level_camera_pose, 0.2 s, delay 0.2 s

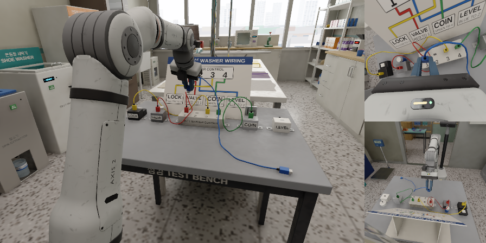R 22 199 818, 12 82 55, 88 17 -44, 17. Camera 373, -1 40 92, 100 3 0
R505550455512582555588517456017

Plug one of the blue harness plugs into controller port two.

R513564459518572567596502472000
